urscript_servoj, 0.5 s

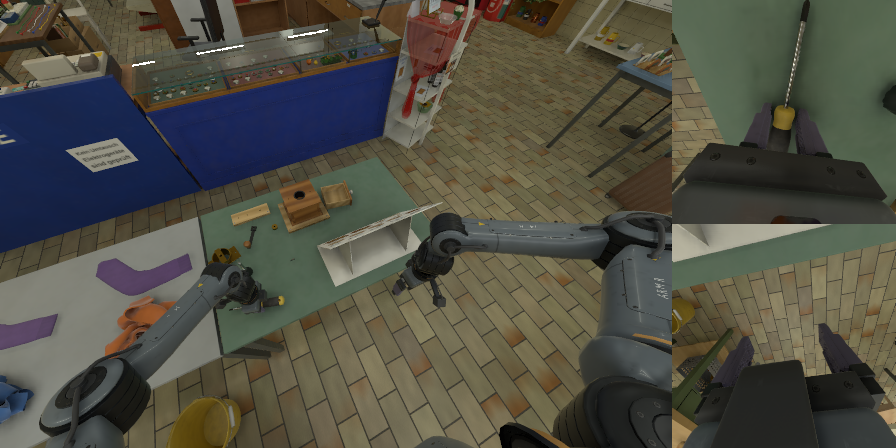R joints 64 72 -92 123 -71 -21 138, 317 -338 159, 0 0 -100, 0 -100 0, 94. L joints 61 18 -95 59 -63 -16 22, 507 147 16, 0 0 -100, 96 -27 0, 36. Torso joints 576. Base. Camera 222 -29 875, 48 -22 -85, -42 -91 0
servoj([1.1108, 1.2507, -1.6044, 2.1454, -1.2396, -0.3706, 2.4057]) # right
rq_move(0) # right
servoj([1.0560, 0.3201, -1.6640, 1.0277, -1.0951, -0.2804, 0.3870]) # left
rq_move(158) # left
set_torso([0.576])
set_base([0.000, 0.000, 0.0000])

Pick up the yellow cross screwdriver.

servoj([1.1013, 1.2174, -1.6054, 2.1815, -1.2573, -0.3993, 2.4741]) # right
servoj([1.0834, 0.3540, -1.6421, 1.1046, -1.1452, -0.2946, 0.4279]) # left
rq_move(255) # left
